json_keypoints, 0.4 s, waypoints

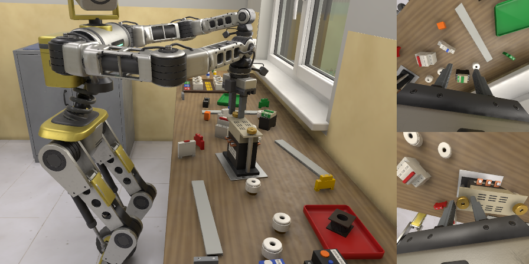R 518 -64 160, 0 0 -100, 64 -77 0, 36. L 535 299 231, 0 0 -100, 63 77 0, 48. Base. Camera 490 -1053 502, -9 92 -39, 99 11 3
{"right": {"points": [518.3, -64.5, 279.8, 500.5, -42.7, 159.9, 536.4, -85.9, 159.8]}, "left": {"points": [535.4, 298.7, 351.3, 557.1, 325.1, 231.3, 513.8, 272.2, 231.3]}, "base": [0.0, 0.0, 0.000]}

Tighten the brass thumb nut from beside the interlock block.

{"right": {"points": [519.1, -65.0, 279.2, 512.8, -57.0, 159.2, 525.6, -72.5, 159.2]}, "left": {"points": [535.8, 298.4, 351.4, 557.1, 325.1, 231.4, 514.1, 272.0, 231.4]}, "base": [0.0, -0.1, 0.000]}
